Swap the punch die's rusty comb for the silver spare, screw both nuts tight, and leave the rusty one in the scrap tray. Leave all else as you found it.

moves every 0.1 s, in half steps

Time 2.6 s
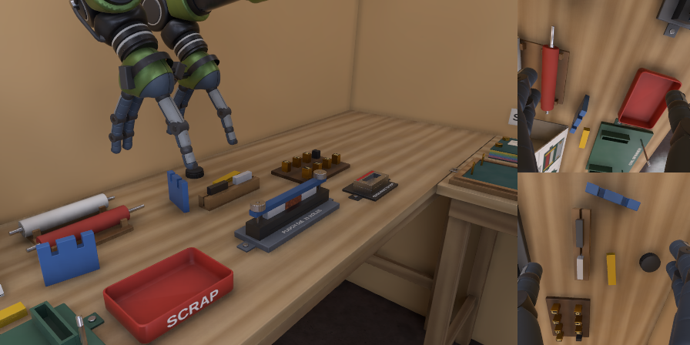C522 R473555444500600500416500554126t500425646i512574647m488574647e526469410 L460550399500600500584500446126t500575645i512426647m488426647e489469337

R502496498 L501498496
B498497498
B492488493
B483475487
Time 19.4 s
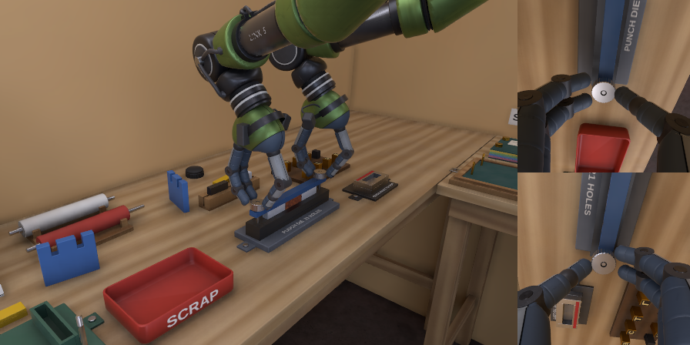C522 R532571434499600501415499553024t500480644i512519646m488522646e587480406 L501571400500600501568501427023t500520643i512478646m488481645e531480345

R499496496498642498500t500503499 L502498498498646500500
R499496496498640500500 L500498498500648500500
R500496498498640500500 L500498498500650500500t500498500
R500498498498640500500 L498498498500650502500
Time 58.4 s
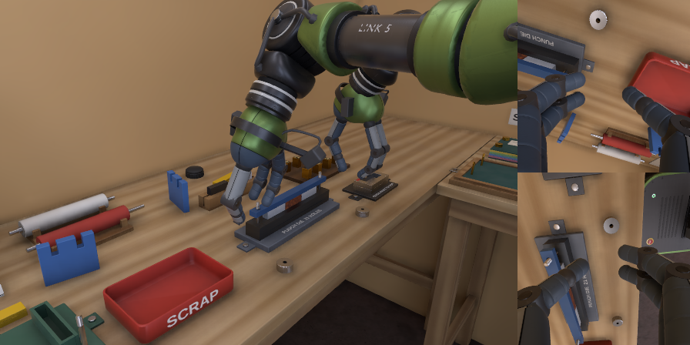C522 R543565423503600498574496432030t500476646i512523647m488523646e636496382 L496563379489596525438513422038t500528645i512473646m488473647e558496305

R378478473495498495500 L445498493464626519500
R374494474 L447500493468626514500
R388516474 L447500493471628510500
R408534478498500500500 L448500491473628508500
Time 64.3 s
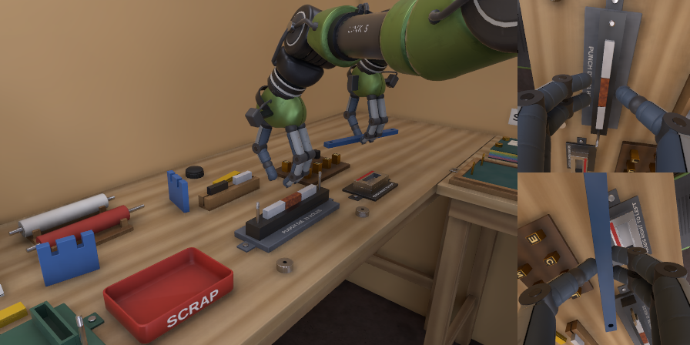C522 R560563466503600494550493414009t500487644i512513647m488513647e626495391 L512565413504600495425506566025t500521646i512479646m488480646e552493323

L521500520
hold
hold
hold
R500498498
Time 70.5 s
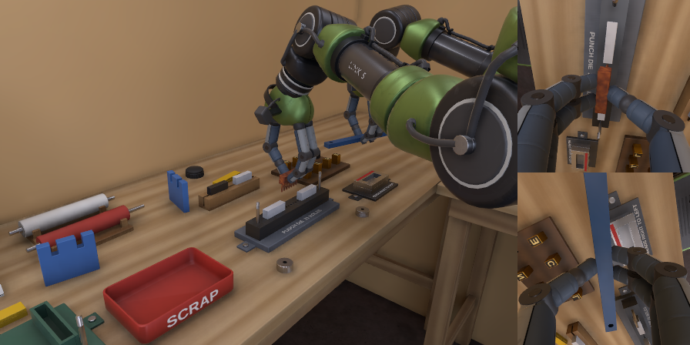C522 R560563466504600494550493414009t500487644i512513647m488513647e625525393 L513564415504600496425506566006t500511645i512487647m488488647e552522325

L435460416504474512500
L423480401504466516500
L418494394506462517500
L416498394507462519500
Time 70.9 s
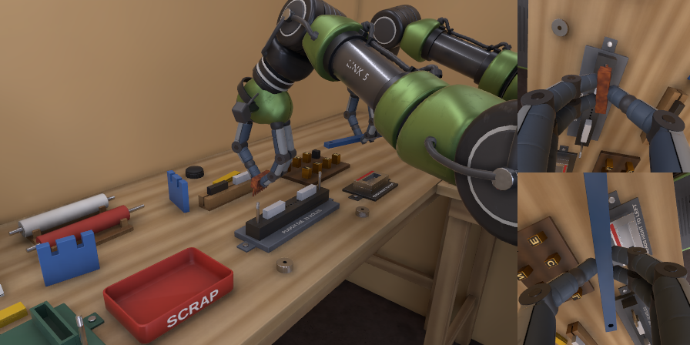C522 R559563466504600494550493414009t500487644i512513647m488513647e625525393 L500560398496600499413497550006t500511645i512487647m488488647e554525316

L416498394509462519500
L416498394509462519500
L416498394510460519500
L418500396510462519500
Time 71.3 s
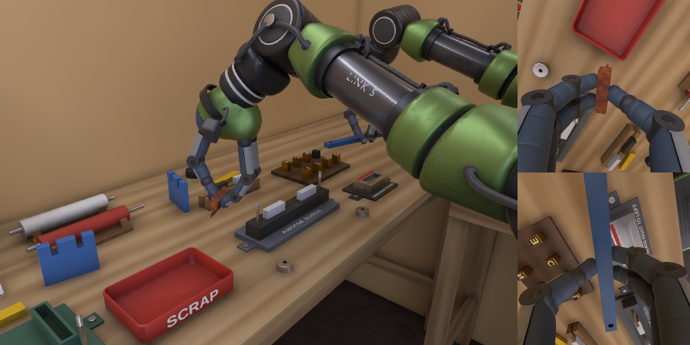C522 R559563466504600494550493414009t500487644i512513647m488513647e625525393 L485560381485599503405485528006t500511645i512487647m488488647e557526306

L423504401508472515500
L430510412503484510500
L447522436
L466532458500498502500
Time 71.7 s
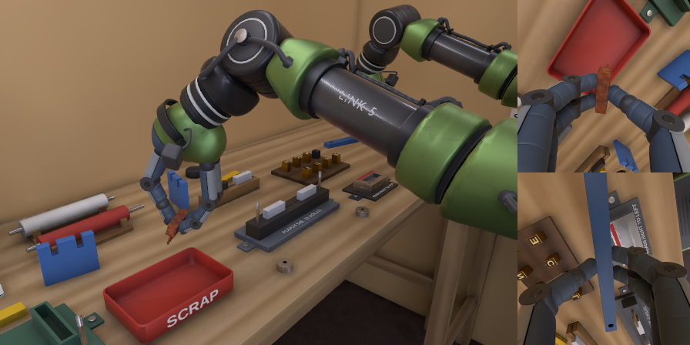C522 R559563465504600494550493414009t500487644i512513647m488513647e625525393 L473563367480598504404480518006t500511645i512487647m488488647e561526301

L485528480
hold
hold
hold
Lt500481491m500518492
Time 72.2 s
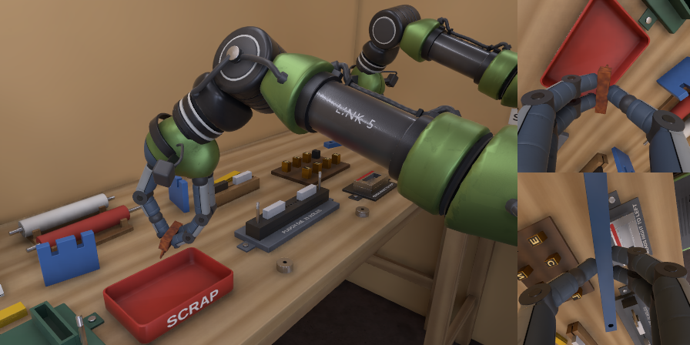C522 R559563466504600494550493414009t500487644i512513647m488513647e625525393 L472566365480598504404479518006t500511645i512488646m488488647e561526300

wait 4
L502498500
hold
hold
L502520498
L502542498500502500500
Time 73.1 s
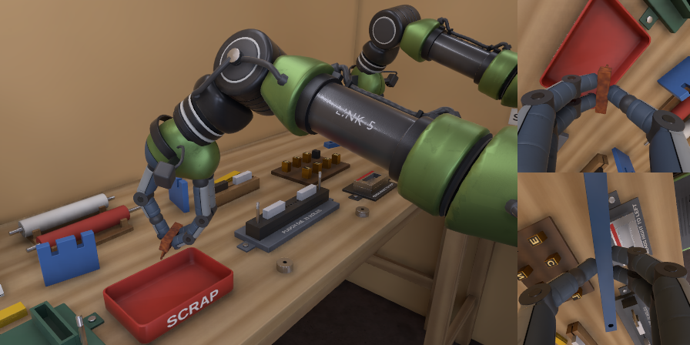C522 R559563466504600494550493414009t500487644i512513647m488513647e625525393 L472567366480598504404479518006t500511645i512488646m488488647e561526300

L504562498
L502564498
L502556498
L502542498
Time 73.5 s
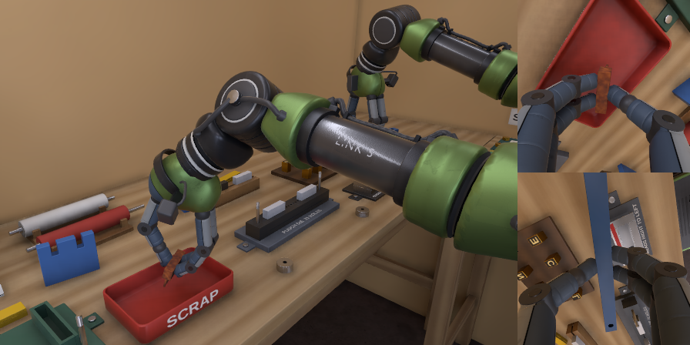C522 R559563466504600494550493414009t500487644i512513647m488513647e625525393 L472578365480598504404480519006t500511645i512488646m488488647e562526299

L502530498
L502522498
hold
hold
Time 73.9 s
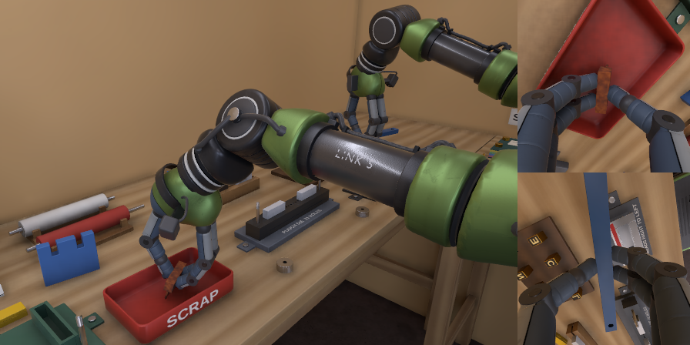C522 R559563466504600494550493414009t500487644i512513647m488513647e625525393 L472582365480598504404479519006t500511645i512488646m488488647e562526299

L502500500
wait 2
Lt500486494i500514494m500514494
Lt500495498i500505498m500505498
Lt500501500i500499500m500499500
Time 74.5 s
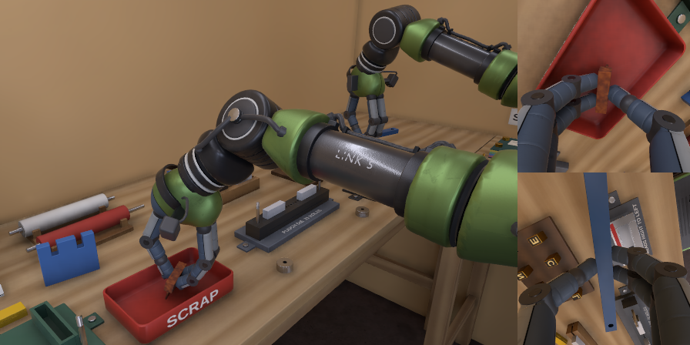C522 R559563466504600494550493414009t500487644i512513647m488513647e625525393 L472582365480598504404479519008t500512645i512487647m488487647e562526299

L500496498500502500500t500502500i500498500m500498500
L500482498t500503500i500497500m500497500
L502466498t500503500i500496500m500496500
L502442500t500510500i500491500m500491500
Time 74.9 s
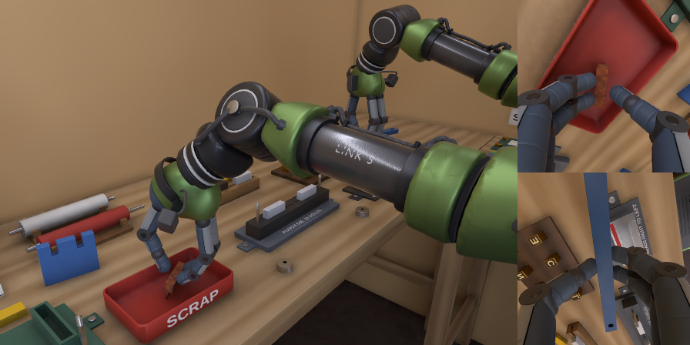C522 R559563466504600494550493414009t500487644i512513647m488513647e625525393 L472578365480598504404479520016t500516646i512483647m488483647e562526299

L505424509m500493500
L509420537i500495500
L517430570
L523456600498506496500
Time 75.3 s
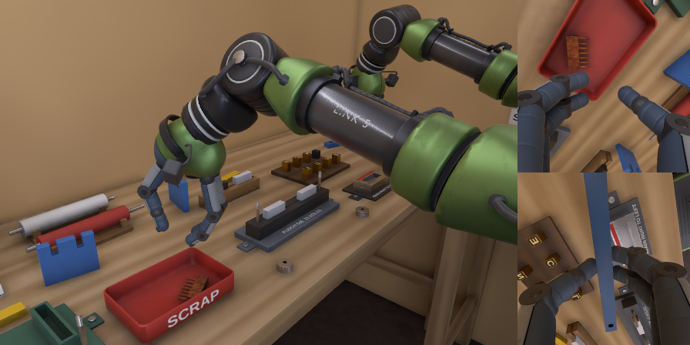C522 R559563465504600494550493414009t500487644i512513647m488513647e625525393 L474566373480598504404479520030t500524646i512477647m488477647e560526302

L527476617495512495500
L528492623493520491500
L530496625493524489500
L530498623494526489500
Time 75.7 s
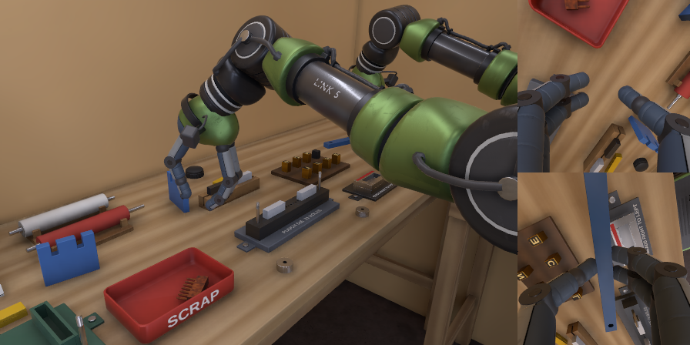C522 R559563466504600494550493414009t500487644i512513647m488513647e625525393 L479565394485599501406485531030t500524646i512477647m488477647e551525314

L530498625494526487500
L528498623494526487500
L528496625494524487500
L528496625494526489500
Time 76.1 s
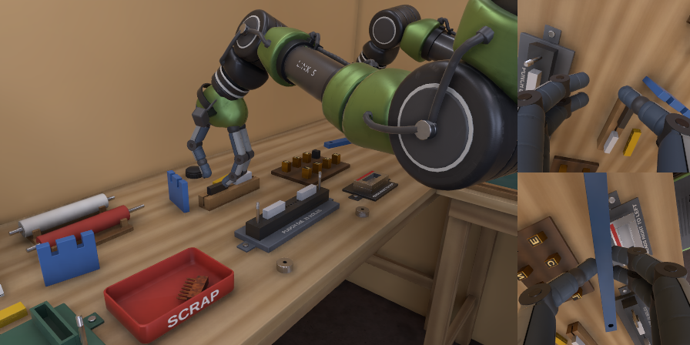C522 R559563466504600494550493414009t500487644i512513647m488513647e625525393 L484565416493600499411494545030t500524646i512477647m488477647e545520330

L528496625496526488500
L530498623496526486500
L530498621498524486500
L527500614498524488500
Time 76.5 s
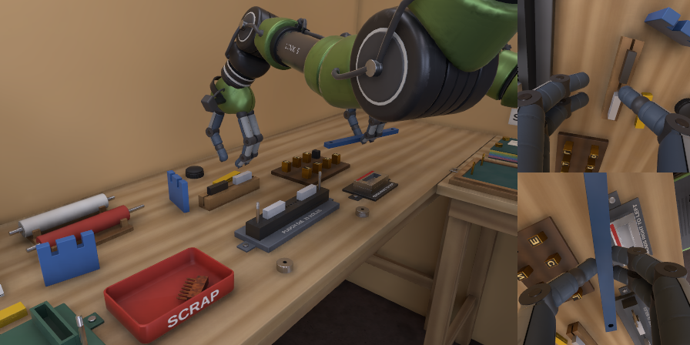C522 R559563466504600494550493414009t500487644i512513647m488513647e625525393 L489565437500600496419502559030t500524646i512477647m488477647e539511348

L523504600499522490500
L517516572499518492500
L512526547501514492500
L507522521
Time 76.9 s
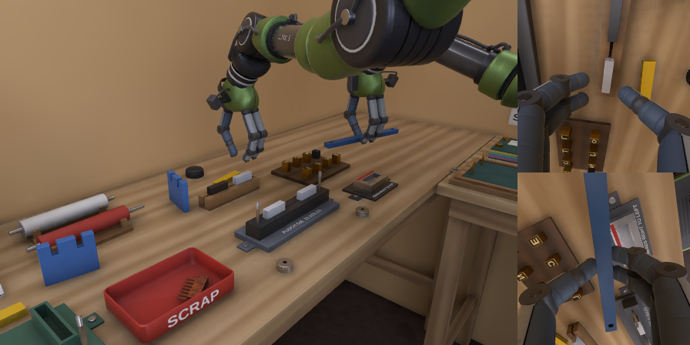C522 R560563466504600494550493414009t500487644i512513647m488513647e625525393 L492568450505600495426507567030t500524646i512477647m488477647e536500361

hold
L500502498
hold
hold
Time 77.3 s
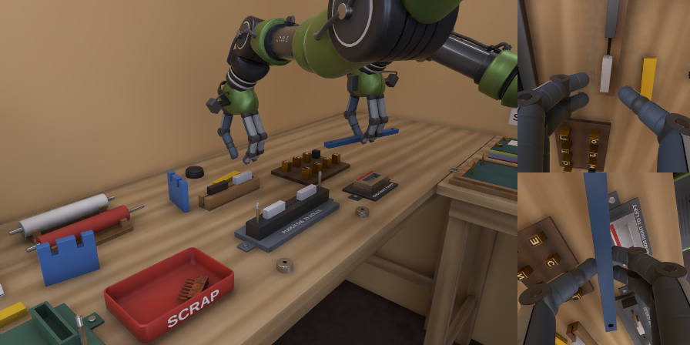C522 R560563466504600494550493414009t500487644i512513647m488513647e625525393 L492569451505600495426507567030t500524646i512477647m488477647e535499362

L499518496
L501536496
L501546496
L502542498
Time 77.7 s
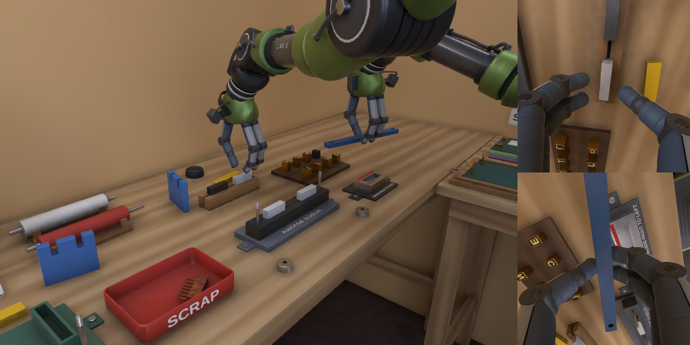C522 R560563466504600494550493414009t500487644i512513647m488513647e625525393 L492575451505600495426507567030t500524646i512477647m488477647e535498363

L500536498
L500530498
L500518498
L501508496
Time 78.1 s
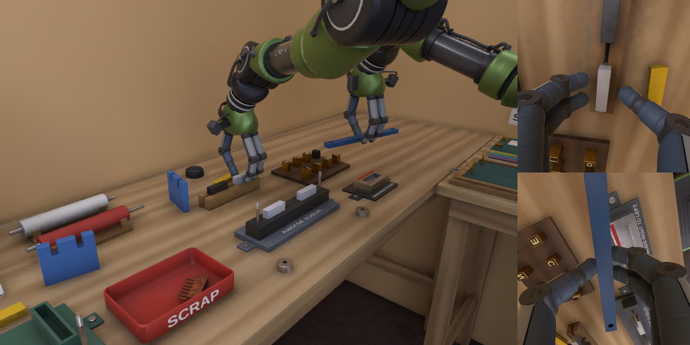C522 R559563466504600494550493414009t500487644i512513647m488513647e625525393 L492580451505600495426507567030t500524646i512477647m488477647e534495366

hold
hold
hold
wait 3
L499496494
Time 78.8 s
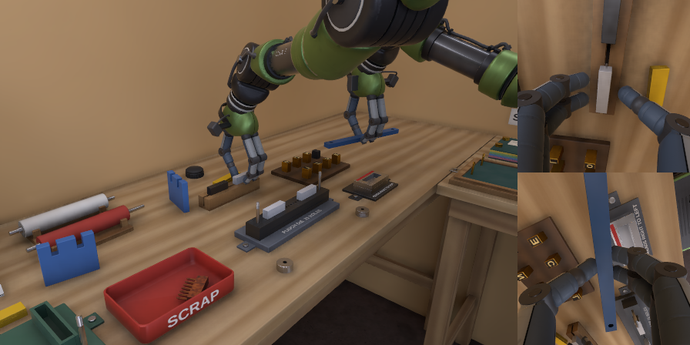C522 R560563466504600494550493414009t500487644i512513647m488513647e625525393 L492580451505600496426507567030t500524646i512477647m488477647e534495365

hold
hold
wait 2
Lt500495500i500506500m500506500
hold
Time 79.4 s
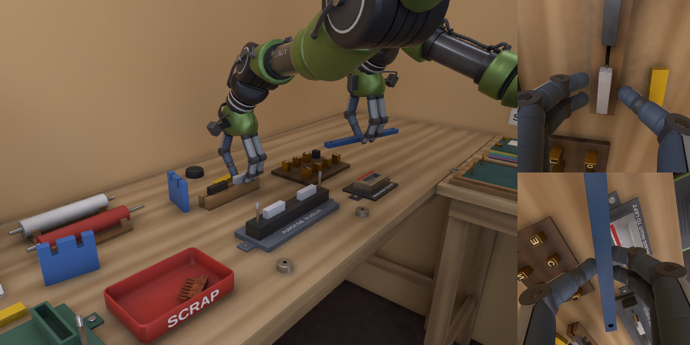C522 R560563466504600494550493414009t500487644i512513647m488513647e625525393 L492580451505600496426507567028t500523646i512478647m488478647e534496365

L504496498t500495500i500506500m500506500
Lt500495500i500506500m500506500
Lt500495500i500506500m500506500
L501498496t500495500i500506500m500506500
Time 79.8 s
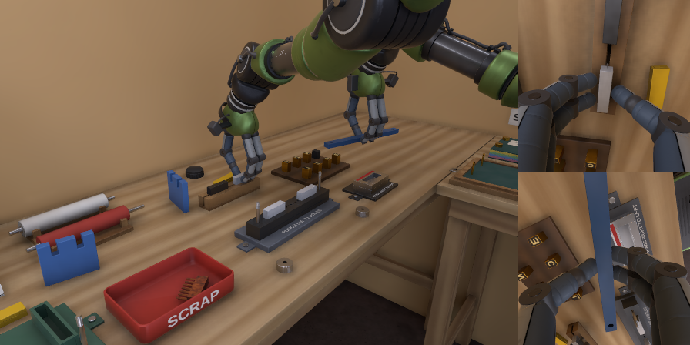C522 R560563466504600494550493414009t500487644i512513647m488513647e625525393 L492580451505600496426507567014t500516646i512486647m488486647e534496365

Lt500495500i500506500m500506500
L499498496t500499500i500506500m500506500
Lt500495498i500504498m500504498
L499496496t500487494i500509495m500509495
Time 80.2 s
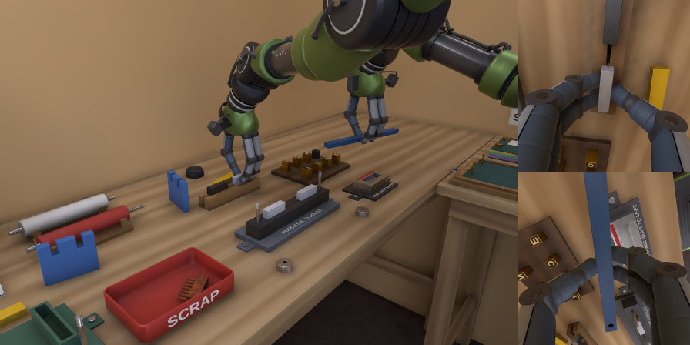C522 R560563466504600494550493414009t500487644i512513647m488513647e625525393 L492580451505600496426507567009t500515646i512489648m488489648e534496365

L499488496t500479489i500514492m500515492
L500476498t500479489i500516492m500516492
L502466498t500480490i500516493
L502456498
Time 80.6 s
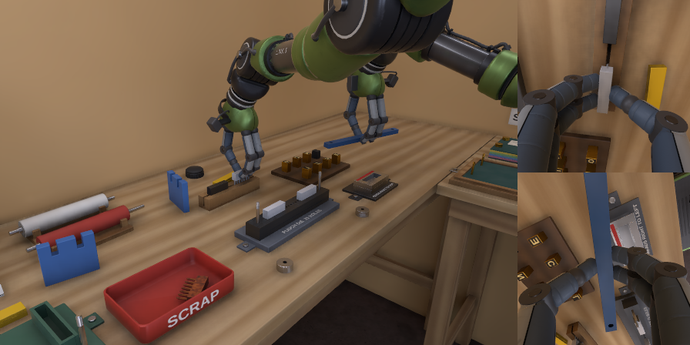C522 R559563466504600494550493414009t500487644i512513647m488513647e625525393 L492577451505600496426507567006t500513644i512489646m488489647e534497364

L501442496
L505428489
L520420469
L543426440498500500500
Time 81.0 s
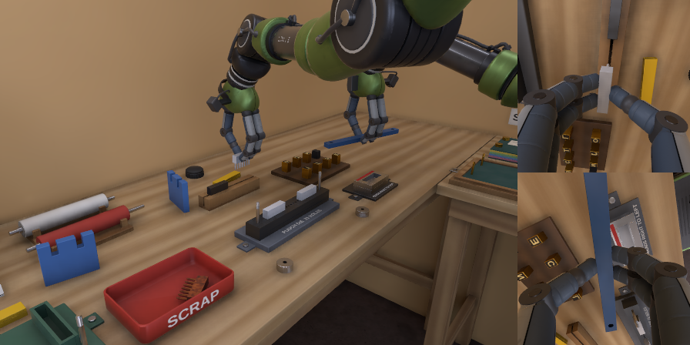C522 R559563466504600494550493414009t500487644i512513647m488513647e625525393 L493566449505600496426507567006t500513644i512489646m488489647e536502360

L563448411
L575472392
L582492383
L582502383
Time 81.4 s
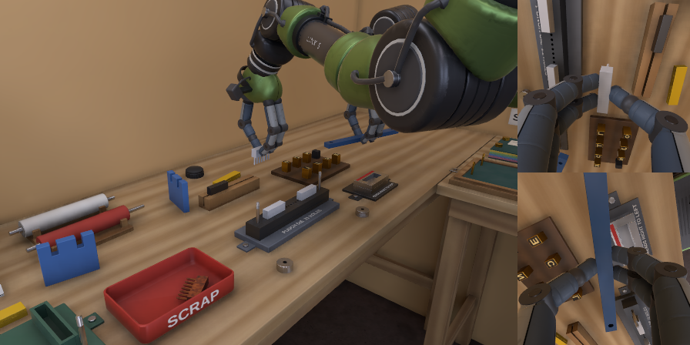C522 R560563466504600494550493414009t500487644i512513647m488513647e625525393 L504560433505600496426506567006t500513644i512489646m488489647e545515343

L573518396
L559534414
L539546445
L520550471
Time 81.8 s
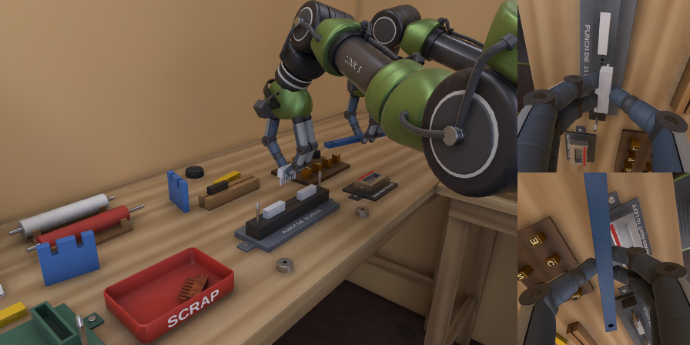C522 R560563466504600494550493414009t500487644i512513647m488513647e625525393 L515564418505600495426507567006t500512644i512489646m488489647e552522327

L507544491
L502538498
L500522498
hold
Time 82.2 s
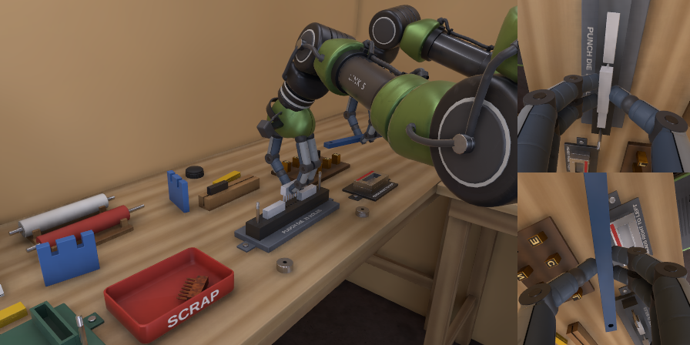C522 R559563466504600494550493414009t500487644i512513647m488513647e625525393 L516571417505600495426507567006t500513644i512489646m488489647e552522326

hold
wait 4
L502498500
L500500500
hold
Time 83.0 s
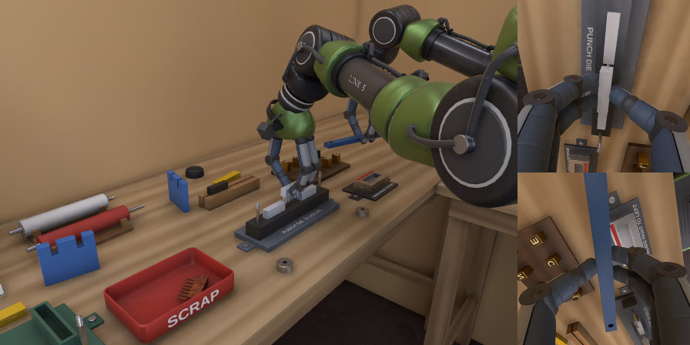C522 R559563466504600494550493414009t500487644i512513647m488513647e625525393 L516572417505600495426507567006t500512644i512489646m488489647e552522326

L500498500
hold
hold
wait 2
L502500498498500496500t500482491m500517492
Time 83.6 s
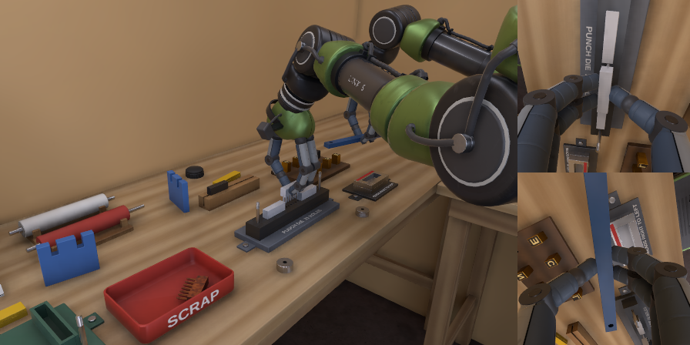C522 R559563466504600494550493414009t500487644i512513647m488513647e625525393 L516572417505600495426507567006t500513644i512489646m488490647e552522326

L502502498496502497500
L500506498
L499508496498500498500
L499510496
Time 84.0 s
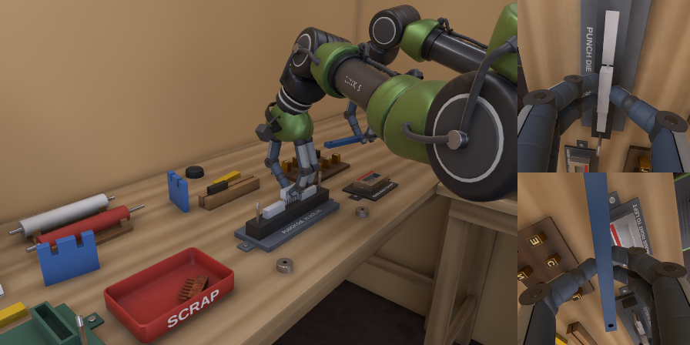C522 R559563466504600494550493414009t500487644i512513647m488513647e625525393 L516573417507599493427510567006t500513644i512489646m488490646e552522327

L502510498
L502510498
L502510498
L500510498
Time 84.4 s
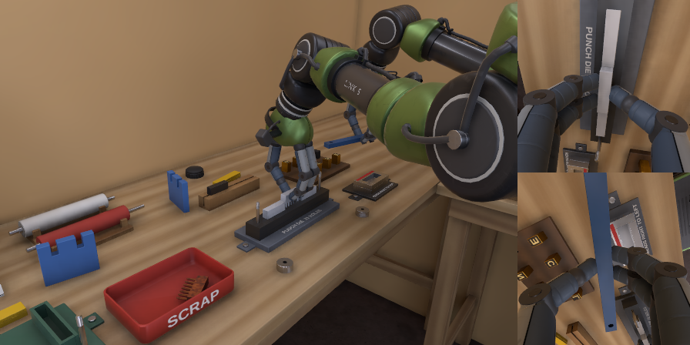C522 R559563466504600494550493414009t500487644i512513647m488513647e625525393 L516575417507599493427510567006t500513644i512489646m488490646e552522327

L500512498
L500512498
L502512498
L502510498
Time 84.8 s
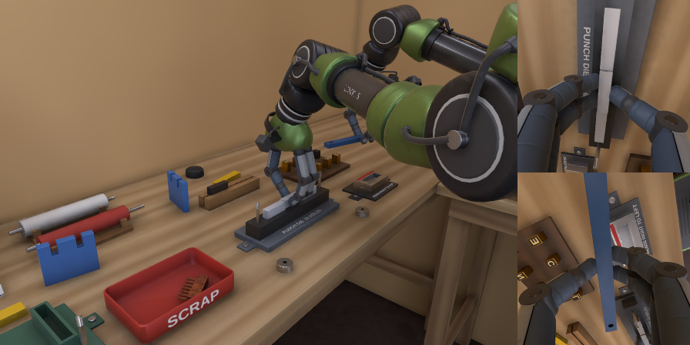C522 R559563466504600494550493414009t500487644i512513647m488513647e625525393 L516578417507599492427510567006t500513644i512489646m488490646e552522327

L502508498
hold
hold
L500498498
hold
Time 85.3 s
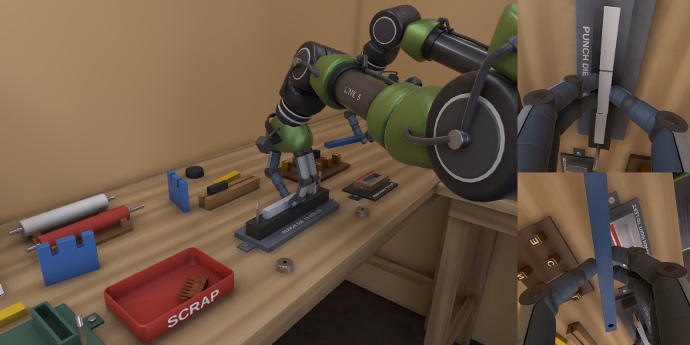C522 R560563466504600494550493414009t500487644i512513647m488513647e625525393 L516578417507599493427510567006t500512644i512489646m488490646e552522327

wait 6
Lt500483492
L502502498t500492497i500508497m500508497
L501504496t500501500i500499500m500500501
Lt500502500i500498500m500498500
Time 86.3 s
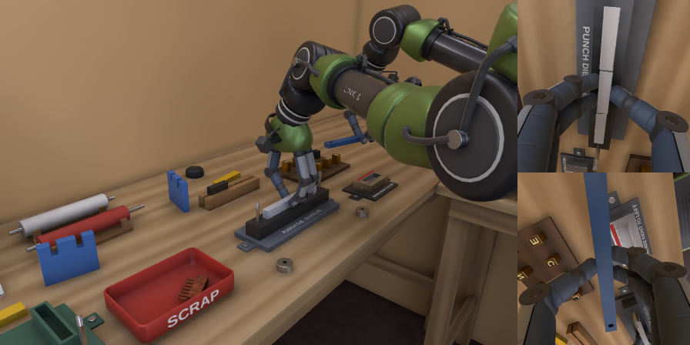C522 R560563466504600494550493414009t500487644i512513647m488513647e625525393 L516578417507599493427510567008t500514645i512489647m488489647e552522327

L501500496t500502500i500497500m500497500
L501484496t500503500i500497500m500496499
R499496496 L499464496t500510501i500490500m500490500
R490496485500498500500 L495434493t500511501
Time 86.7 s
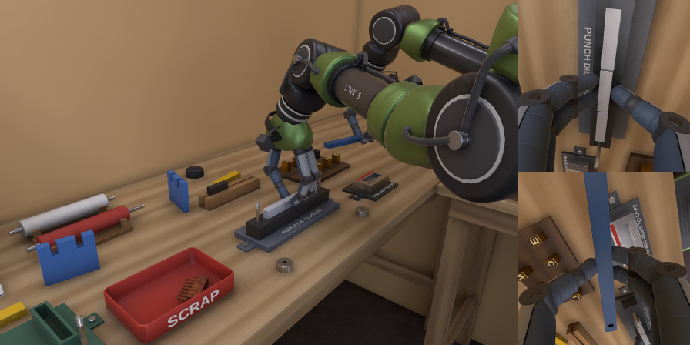C522 R559563466504600494550493414009t500487644i512513647m488513647e625525393 L516576417507599493427510567017t500518645i512484647m488484647e552522327

R478496471498494500500 L486418482t500506501m500493500
R457496449498488500500 L462428453502496502500
R441496431498484500500 L433452422502492504500
R424496413498478498500 L415478400502484504500
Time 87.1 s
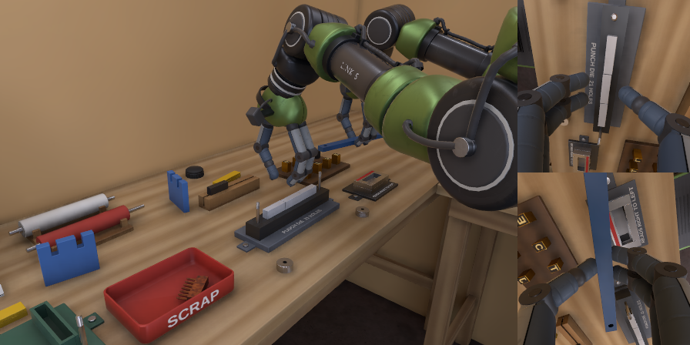C522 R553563459505600493555492417009t500487644i512513647m488513647e624525392 L510564411506600494425509566030t500524646i512477647m488477647e551523323

R415498402496476499500 L408490393503480506500
R410498397496474499500 L405496391503476508500
R410498397496474501500 L405498391505476507500
R410498395496476501500 L410500397505476507500
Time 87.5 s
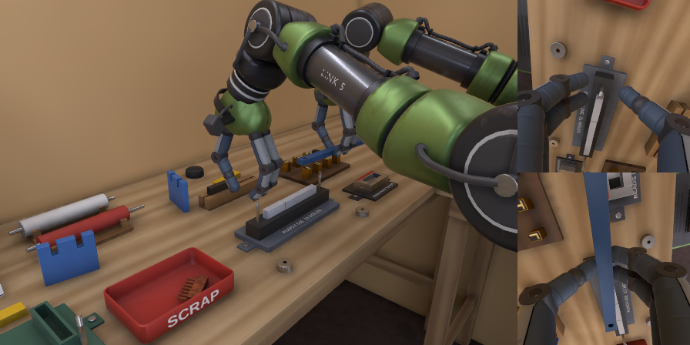C522 R538563442507599493566490426009t500487644i512513647m488513647e620524391 L494563393504600497417505556030t500524646i512477647m488477647e552525314

R410496397496478501500 L419500404505478507500
R413498400496484501500 L433500420503482508500
R420498408 L447500436503486506500
R436504426 L469498462
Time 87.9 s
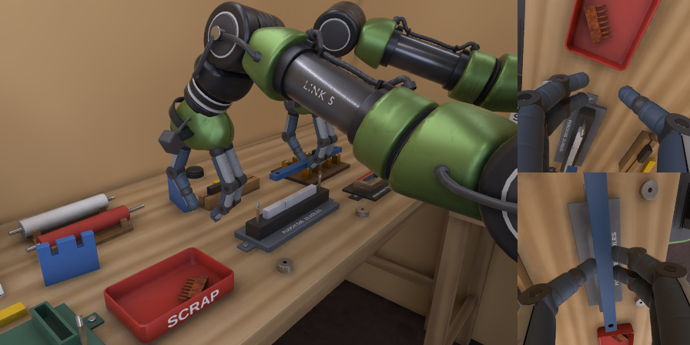C522 R523563425508599492574488433009t500487644i512513647m488513647e612523391 L481563378501600500411500546030t500524646i512477647m488477647e554525308

R452510444 L486498482500496502500
R474520467
R486524482
R497518492
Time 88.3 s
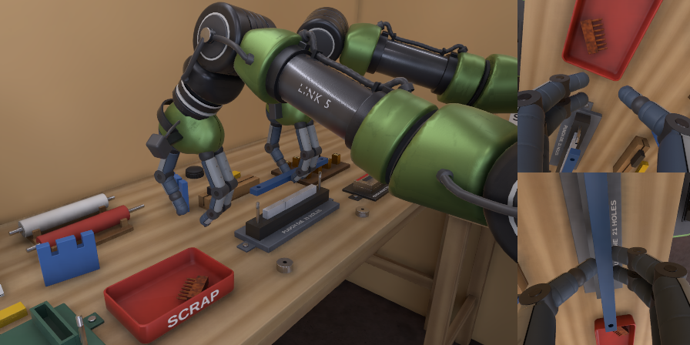C522 R516567418508599491574488434009t500487644i512513647m488513647e608522390 L479563376500600500410500544030t500524646i512477647m488477647e554526308

hold
R502500498
hold
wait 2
R502498500
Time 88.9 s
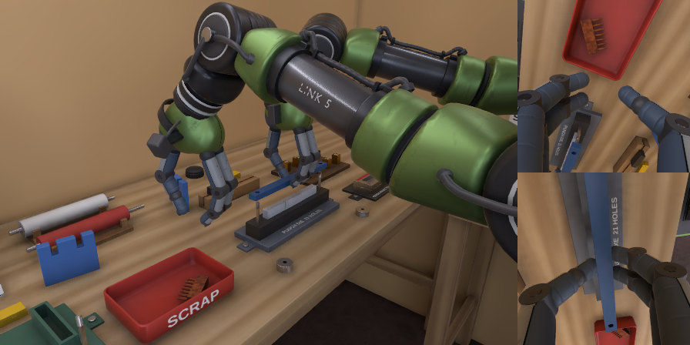C522 R516568417508599491574489434009t500487644i512513647m488513647e608522390 L479563376500600500410500544030t500524646i512477647m488477647e554526308

Re498486500 L502500500e500488500
Re500478500 Le502478498
R502498500e500468500 Le504468498
Re500464500 Le504464498
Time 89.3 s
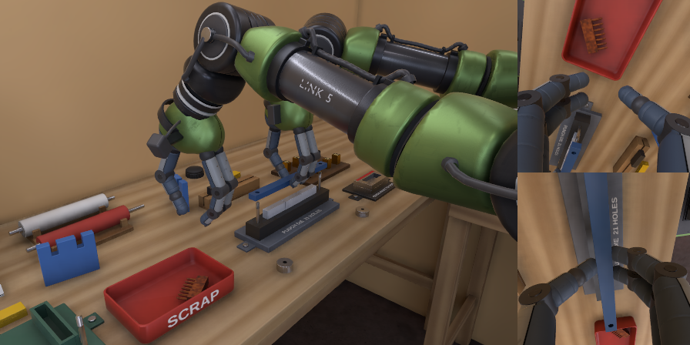C522 R516568417508599491574488434009t500487644i512513647m488513647e608519390 L479563376500600500410500544030t500524646i512477647m488477647e554523307

Re500458500 Le504458498
Re500454500 Le502454498
Re498450500 Le502450498
Re498448500 Le502448498
